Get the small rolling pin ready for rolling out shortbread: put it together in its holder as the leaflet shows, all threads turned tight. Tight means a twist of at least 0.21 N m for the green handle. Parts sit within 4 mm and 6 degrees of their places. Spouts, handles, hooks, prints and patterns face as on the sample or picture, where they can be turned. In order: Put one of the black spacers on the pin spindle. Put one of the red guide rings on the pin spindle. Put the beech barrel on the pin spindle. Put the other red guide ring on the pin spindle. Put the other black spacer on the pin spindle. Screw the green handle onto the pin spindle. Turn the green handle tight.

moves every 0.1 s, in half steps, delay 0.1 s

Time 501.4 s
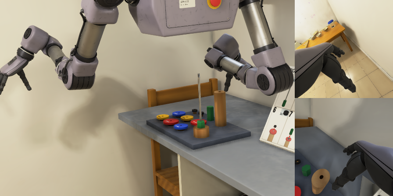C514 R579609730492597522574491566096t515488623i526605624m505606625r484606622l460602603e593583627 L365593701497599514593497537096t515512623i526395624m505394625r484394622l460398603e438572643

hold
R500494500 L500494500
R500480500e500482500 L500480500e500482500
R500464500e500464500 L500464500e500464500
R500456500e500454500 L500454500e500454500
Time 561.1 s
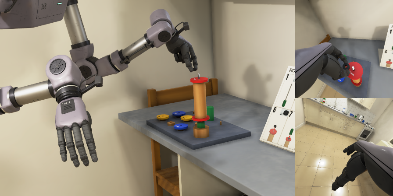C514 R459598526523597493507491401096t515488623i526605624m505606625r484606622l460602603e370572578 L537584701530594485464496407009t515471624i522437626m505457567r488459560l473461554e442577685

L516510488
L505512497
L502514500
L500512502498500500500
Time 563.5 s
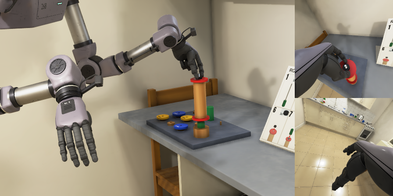C514 R459598526523597493507491401096t515488623i526605624m505606625r484606622l460602603e370572578 L540590700527594479464490407019t515478625i522430626m505457569r489459562l473462556e443577688

L475486518t500502500i500497500m500499504r500500503l500501503
L472480532502508502500t500502500m500499503r500500502
L487484546507520503500r500500502
L506492556509530504500l500500501
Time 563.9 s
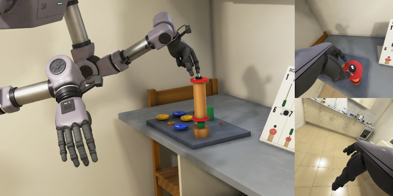C514 R459598526523597493507491401096t515488623i526605624m505606625r484606622l460602603e370572578 L536587707524595480456492411022t515479624i523428626m505456573r489460565l473463559e440577697

L518506556511534504500m500500501r500500501
L524516554511536504500
L525528552511536504500
L527536551511536504500
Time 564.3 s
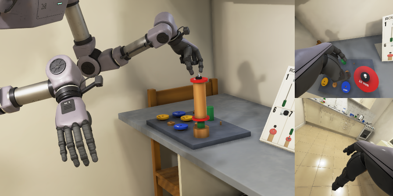C514 R459598526523597493507491401096t515488623i526605624m505606625r484606622l460602603e370572578 L540590717517597482437496423022t515479624i523427626m505456574r489460566l473463559e440573717

L527544551511536504500
L525550552511536504500
L525554552511536504500
L525558552511536502500
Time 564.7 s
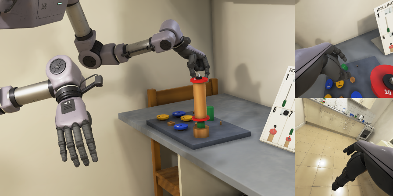C514 R459598526523597493507491401096t515488623i526605624m505606625r484606622l460602603e370572578 L545602730508599487417499445022t515479624i523427626m505456574r489460566l473463559e440567731

L527560551511536502500
L528564553513536503500
L527564551513536503500
L526562548511536502500
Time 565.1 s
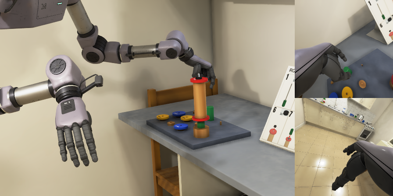C514 R459598526523597493507491401096t515488623i526605624m505606625r484606622l460602603e370572578 L550613740503600493406500466022t515479624i523427626m505456574r489460566l473463559e444564735

L524560546511534502500
L523550542511530502500
L516536529507522503500
L510524518504514501500
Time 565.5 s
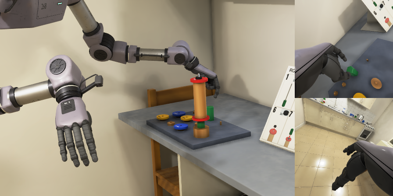C514 R459598526523597493507491401096t515488623i526605624m505606625r484606622l460602603e370572578 L555624749500600499401500487022t515479624i523427626m505456574r489460566l473463559e451562734

L504512507
L500504502
hold
hold
hold
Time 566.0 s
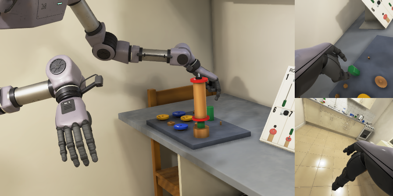C514 R459598526523597493507491401096t515488623i526605624m505606625r484606622l460602603e370572578 L555625750500600500401500489022t515479624i523427626m505456574r489460566l473463559e452562734

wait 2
L500516500
L500534500500502500500
L500544498
L500546500
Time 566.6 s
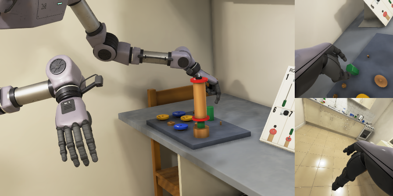C514 R459598526523597493507491401096t515488623i526605624m505606625r484606622l460602603e370572578 L555631750500600500401500490022t515479624i523427626m505456574r489460566l473463559e454563731

L500542500
L500534500t500498500i500503500
L500520500t500495500i499506500
L500510500t500495500i499506500
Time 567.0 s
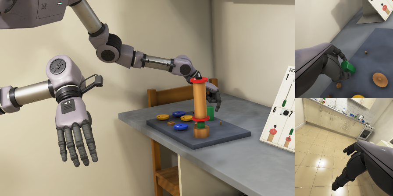C514 R459598526523597493507491401096t515488623i526605624m505606625r484606622l460602603e370572578 L555639750500600500401500490017t515476624i522431626m505456574r489460566l473463559e457564727

Lt500495500i499506500
Lt500496500i499506500
L500500500t500499500i500503500
Lt501495499i500506498m500500499r500500499l500500499
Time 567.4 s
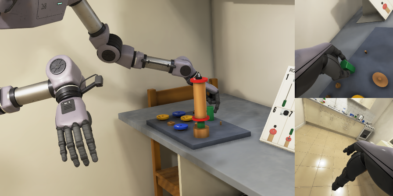C514 R459598526523597493507491401096t515488623i526605624m505606625r484606622l460602603e370572578 L555639750500600500401500490014t515475625i522435626m505456574r489460566l473463559e457564727

Lt501489497i499510496m500500497r500500497l500500498
Lt502486496i499513495l500500497
Li499512496m500500497r500500497
Lt502486497i499513496m500500497r500500497l500500498
